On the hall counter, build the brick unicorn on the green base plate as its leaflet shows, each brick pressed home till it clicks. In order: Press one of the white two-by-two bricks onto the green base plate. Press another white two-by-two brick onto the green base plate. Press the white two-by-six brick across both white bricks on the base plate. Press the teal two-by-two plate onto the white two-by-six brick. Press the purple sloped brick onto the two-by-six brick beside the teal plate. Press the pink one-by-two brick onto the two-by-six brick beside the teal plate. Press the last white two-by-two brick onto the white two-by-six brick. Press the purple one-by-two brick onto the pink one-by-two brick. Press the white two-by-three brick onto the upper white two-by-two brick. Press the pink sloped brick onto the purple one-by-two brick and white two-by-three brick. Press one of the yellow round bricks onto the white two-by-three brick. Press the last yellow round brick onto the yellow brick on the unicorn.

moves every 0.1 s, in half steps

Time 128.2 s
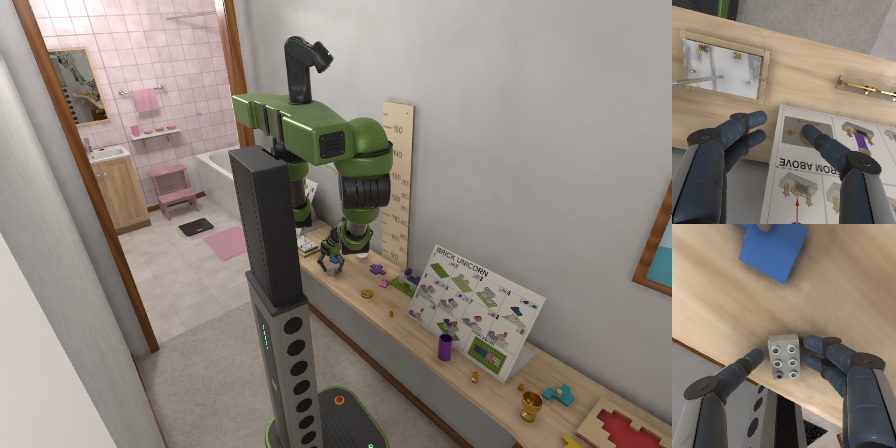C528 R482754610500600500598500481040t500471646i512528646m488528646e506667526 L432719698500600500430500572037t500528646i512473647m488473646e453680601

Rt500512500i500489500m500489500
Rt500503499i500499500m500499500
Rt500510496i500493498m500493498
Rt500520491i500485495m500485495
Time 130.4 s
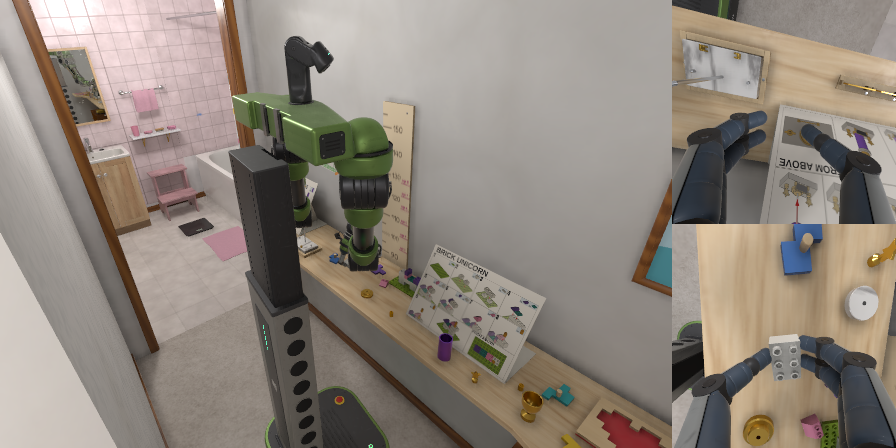C528 R502741603496595531566479572025t500480644i512523646m488522646e513676513 L432719698500600500430500572037t500528646i512473647m488473646e453680601

R548488479530432473500
R548488477529434468500
R548488477528434464500
R550486477523434461500t500523491m500477491
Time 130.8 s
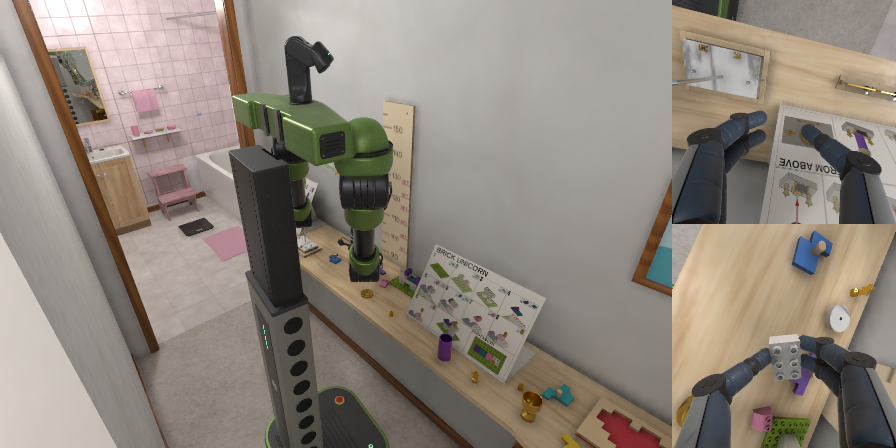C528 R511739600498589546528456585025t500480644i512523646m488522646e513680504 L432719698500600500430500572037t500528646i512473647m488473646e453680601

R550486479518434458500
R551486481509434456500
R551486481501434456500
R551486482493434456500
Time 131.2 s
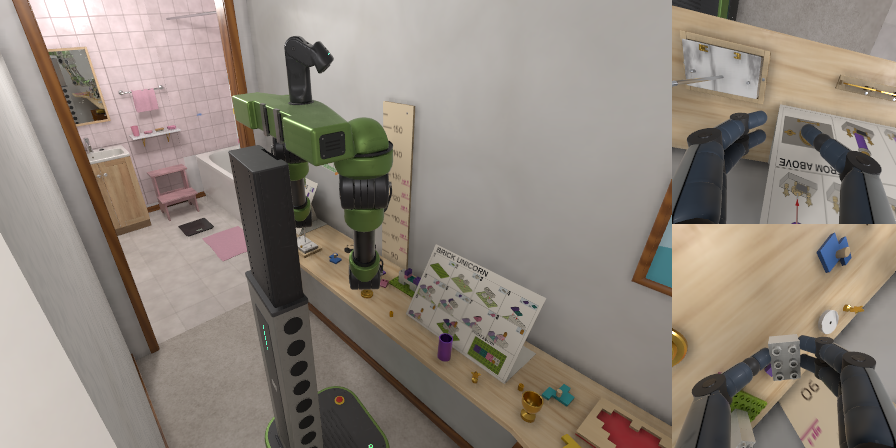C528 R520736598500586551482450585025t500479644i512522646m488522646e513683497 L432719698500600500430500572037t500528646i512473647m488473646e453680601

R551486482487434458500
R551486482479434460500
R549484483474434465500
R550484485469434469500
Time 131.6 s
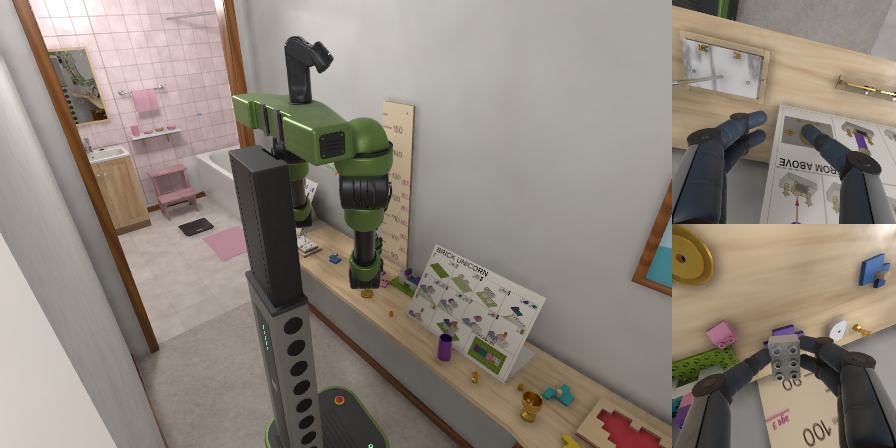C528 R529734595502591541440468574025t500479644i512522646m488522646e513683498 L432719698500600500430500572037t500528646i512473647m488473646e453680601

R548486485468434473500
R548486485467432478500
R547486484467432484500
R549486483468430488500
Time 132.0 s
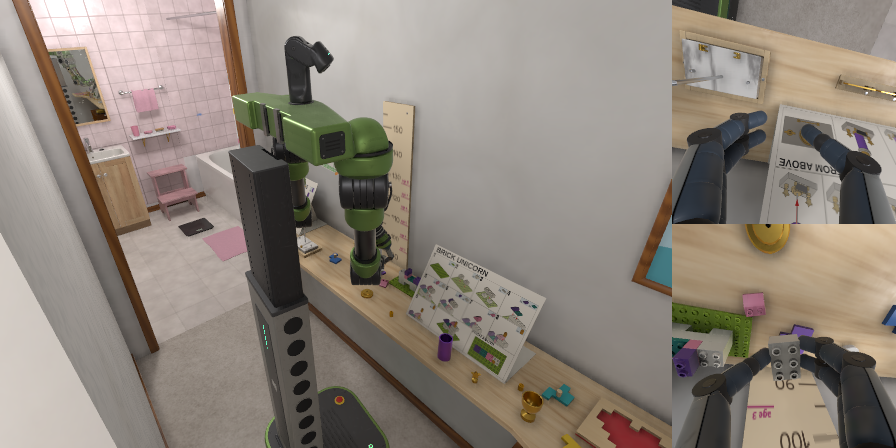C528 R537732592501597523413489548025t500479644i512522646m488522646e514681501 L432719698500600500430500572037t500528646i512473647m488473646e453680601

R549486483469430492500
R550486485470428495500
R549486483471428499500
R551486482476426502500
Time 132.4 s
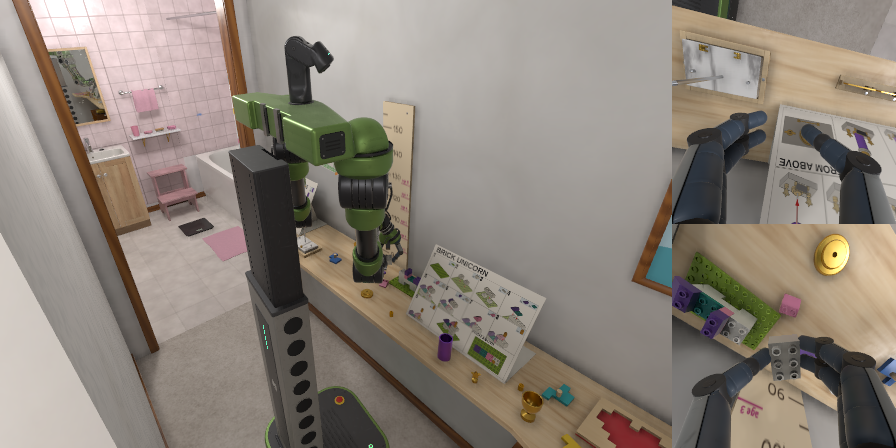C528 R546730590497600504400497508025t500479644i512522646m488522646e517681503 L432719698500600500430500572037t500528646i512473647m488473646e453680601

R551486482483424505500
R553486482493422504500
R553488480499422502500
R552492478503422503500
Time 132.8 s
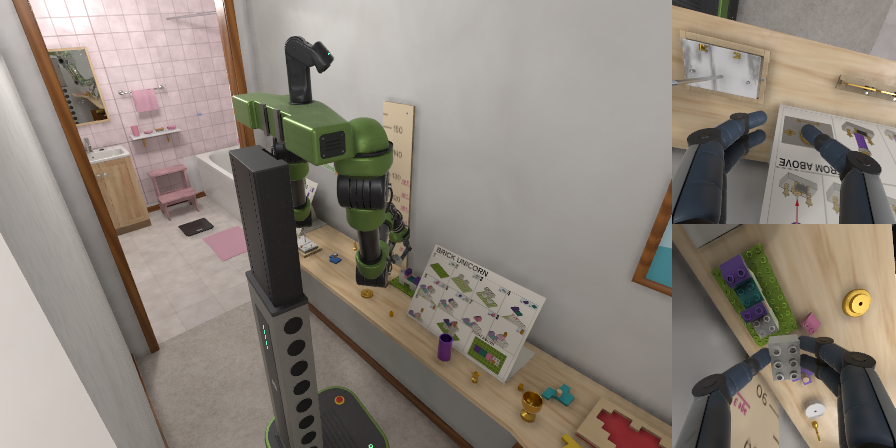C528 R555728587495600497407494463025t500479644i512522646m488522646e520682499 L432719698500600500430500572037t500528646i512473647m488473646e453680601

R550500479505426503500
R537514484505444503500
R522526490502466501500
R509524494
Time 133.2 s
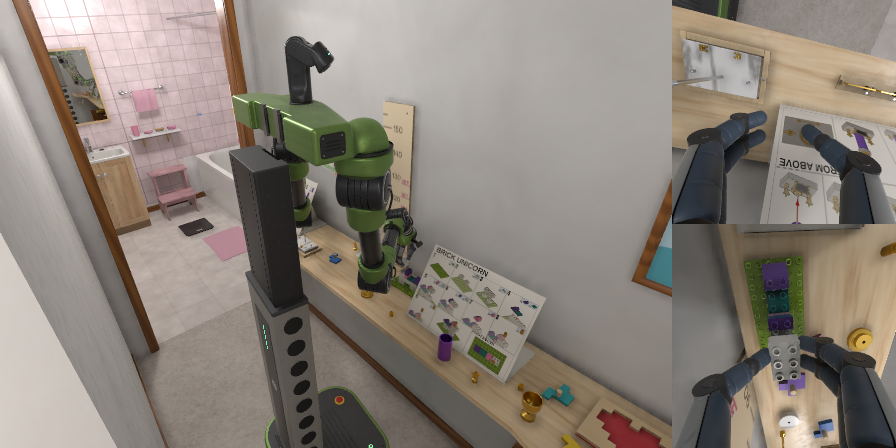C528 R561731585494600497423494436025t500479644i512522646m488522646e521683494 L432719698500600500430500572037t500528646i512473647m488473646e453680601

hold
hold
hold
R499498498
R499498498501500498500
